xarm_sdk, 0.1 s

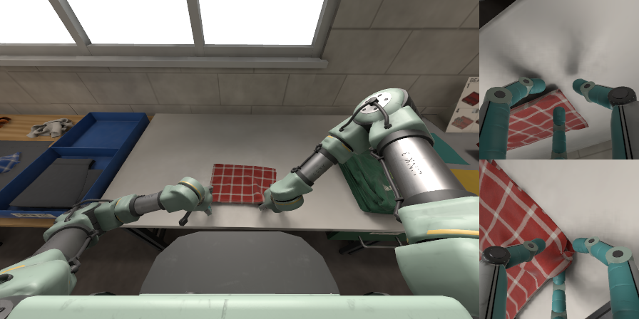R 412 -131 846, 37 0 -93, -93 -1 -37, 41, tips 0 -29 146, 25 14 146, -25 14 146. L 413 145 845, 37 0 -93, 0 100 0, 42, tips 0 29 147, 25 -14 146, -25 -14 146. Base. Head 0 49. Camera 104 1 1464, 66 0 -75, 0 -100 0
right.set_servo_cartesian([411.5, -131.1, 845.8, -158.3, -0.3, -89.7])
right.set_gripper_position(247)
right.move_thumb(0.0, -28.6, 146.4)
right.move_index(25.0, 14.2, 146.5)
right.move_middle(-24.9, 14.1, 146.3)
left.set_servo_cartesian([413.0, 145.1, 845.0, -179.8, 22.0, 180.0])
left.set_gripper_position(250)
left.move_thumb(0.0, 28.6, 146.6)
left.move_index(25.2, -14.5, 146.3)
left.move_middle(-25.1, -14.5, 146.2)
base.move(0.0, 0.0, 0.0)
head.move(0.0, 48.7)

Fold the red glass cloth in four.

right.set_servo_cartesian([410.7, -130.8, 845.7, -158.3, -0.3, -89.7])
right.set_gripper_position(248)
right.move_thumb(0.0, -28.7, 146.4)
right.move_index(24.9, 14.2, 146.5)
right.move_middle(-25.0, 14.6, 145.8)
left.set_servo_cartesian([412.0, 145.8, 846.2, -179.9, 22.0, 180.0])
left.set_gripper_position(253)
left.move_thumb(0.0, 29.1, 146.0)
left.move_index(25.3, -14.7, 146.3)
left.move_middle(-25.7, -14.5, 146.2)
base.move(0.0, 0.1, 0.0)
